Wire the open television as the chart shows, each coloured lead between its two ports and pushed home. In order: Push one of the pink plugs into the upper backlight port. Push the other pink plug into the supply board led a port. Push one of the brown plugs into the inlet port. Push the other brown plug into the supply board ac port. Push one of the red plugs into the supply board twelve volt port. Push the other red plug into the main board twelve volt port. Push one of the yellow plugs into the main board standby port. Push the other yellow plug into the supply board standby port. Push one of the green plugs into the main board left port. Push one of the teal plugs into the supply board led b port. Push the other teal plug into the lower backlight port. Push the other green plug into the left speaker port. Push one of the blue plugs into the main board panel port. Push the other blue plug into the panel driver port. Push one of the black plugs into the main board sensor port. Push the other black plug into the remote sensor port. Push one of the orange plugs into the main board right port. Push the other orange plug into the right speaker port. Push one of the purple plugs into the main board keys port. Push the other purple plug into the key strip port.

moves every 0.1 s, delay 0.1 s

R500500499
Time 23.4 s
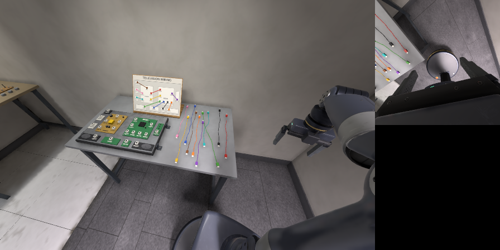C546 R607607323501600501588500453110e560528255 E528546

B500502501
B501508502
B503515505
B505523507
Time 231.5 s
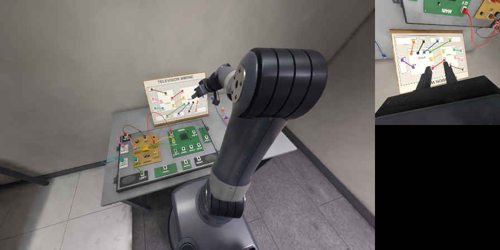C551 R515610396455576547422492437031e533527293 E485551

R542500550511511503500
R541501549511511502500
R541502549511510501500
R541502550511510500500
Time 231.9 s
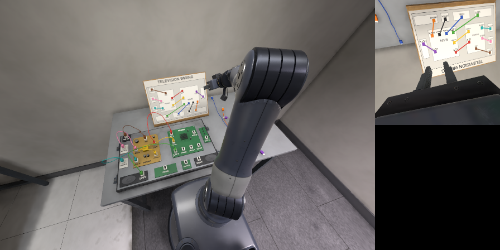C551 R534609417461565566413498450031e539532306 E485551

R540508549510510500500
R537518546509510500500
R532531540506509500500
R524544532502507501500
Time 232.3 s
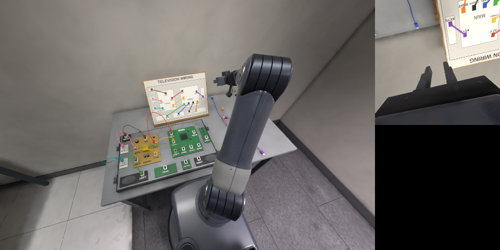C551 R552613438472554579407504464031e546541321 E485551

R516554524499506501500
R510559517497504501500
R506558512496503501500
R504552511496502501500
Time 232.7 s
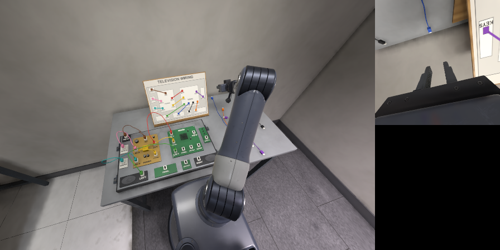C551 R561635449478554581404502473031e552555335 E485551

R501539509497500501500
R499522506
R498510503
hold
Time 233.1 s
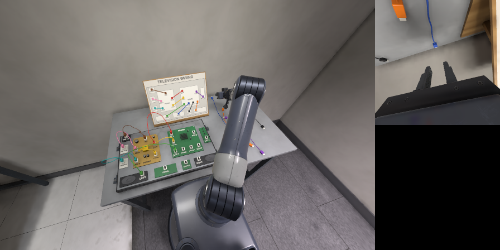C551 R562653454479557579403500474031e554567344 E485551

hold
hold
hold
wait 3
R496510509500501500500
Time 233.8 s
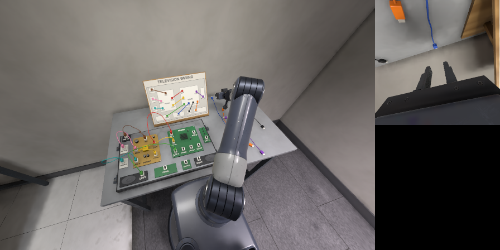C551 R562653454479557579403500474031e554568344 E485551

R493521520
R491528526500501500500
R492528528500502500500
R492528526500502500500
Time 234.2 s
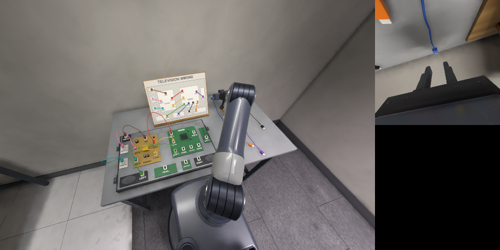C551 R559663463480558579403500476031e553577350 E485551

R493526522501502500500
R495522516
R497517510
R499513505
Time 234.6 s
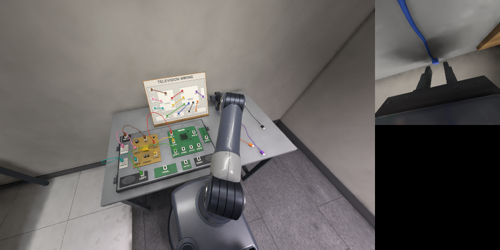C551 R556674472481557580403500478031e551593356 E485551

R500509503
R500504501
hold
R499503500500500500468
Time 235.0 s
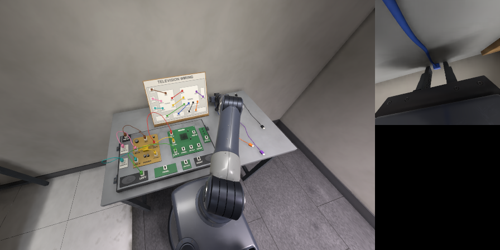C551 R557677474482557580402500478031e551598358 E485551

hold
hold
hold
hold
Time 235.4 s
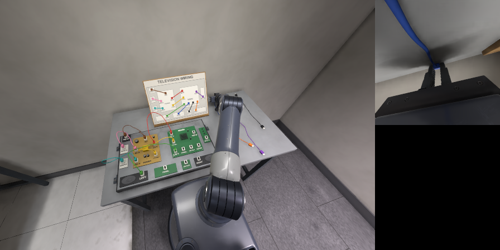C551 R557677474482557580402501478015e551598358 E485551

hold
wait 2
R498490498
R497474496499498500500
R497454493500494500500
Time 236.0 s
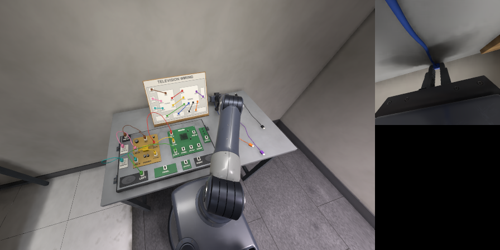C551 R556674473482557580403500478014e551597357 E485551

R496443489500489500500
R495438486500483500500
R495440483500477500500
R499444476500474501500
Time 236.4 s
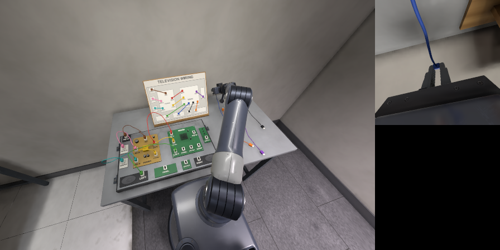C551 R554650469466557575409501458014e553582352 E485551

R504449467500473501500
R512464455499473500500
R517481445498473498500
R512492440496473495500
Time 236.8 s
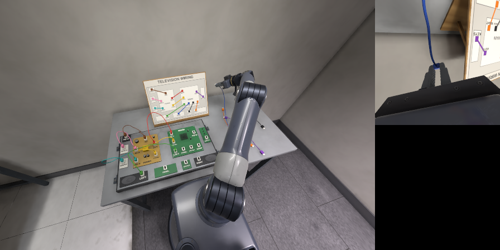C551 R557632452441558555432500426014e560574346 E485551

R502498439494474491500
R492499442493475487500
R485500447493477484500
R479500449493477482500
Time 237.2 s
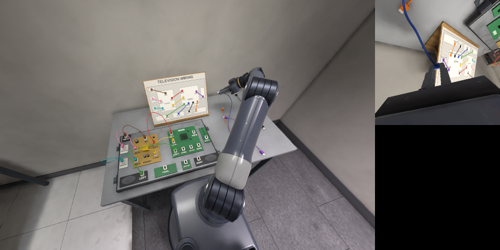C551 R557631428435572526464501407014e563566340 E485551

R476500450495477481500
R475500452497477481500
R474500452498477481500
R473500452500478481500
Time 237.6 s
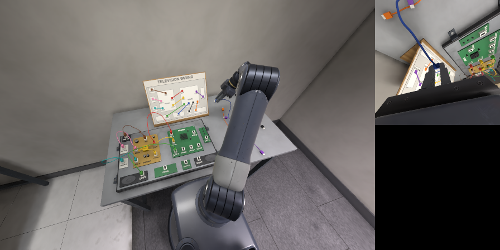C551 R547631407454589502497501400014e552551331 E485551

R472500452502480481500
R471499452502485481500
R469499453503490480500
R467499454504494480500
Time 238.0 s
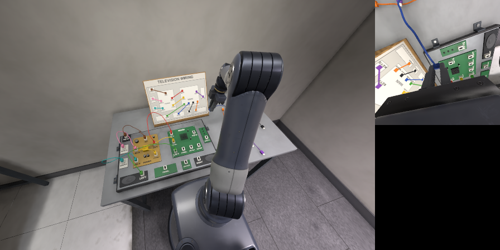C551 R535631386482598496523500403015e538537316 E485551

R466499454505498480500
R464499457505500481500
R463499459505500481500
R464500461505500482500
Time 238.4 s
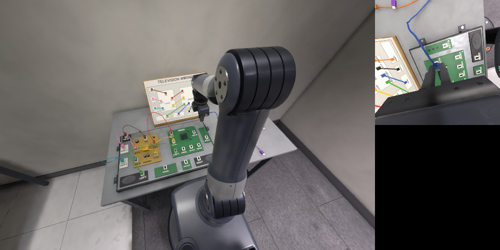C551 R519631367513599504526500403015e527528297 E485551

R464501463505500482500
R464505464504501482500
R466511465504501483500
R472525468504500484500
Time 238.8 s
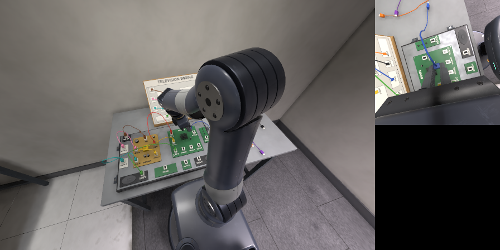C551 R502633351540591511526500403015e519527290 E485551

R479538474503500487500
R487545482502501491500
R495542490501501496500
R499530496500500499500
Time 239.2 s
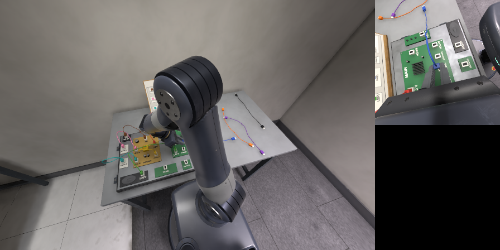C551 R494649341555582515526500403015e502533297 E485551

R501517499
R501507499
hold
hold
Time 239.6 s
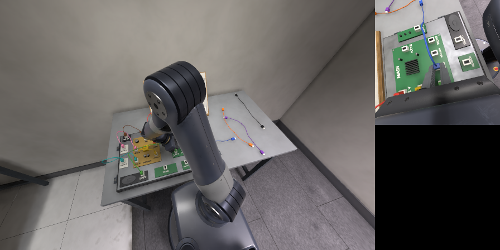C551 R494656340556582515526500403015e496537301 E485551

hold
hold
hold
R502500501
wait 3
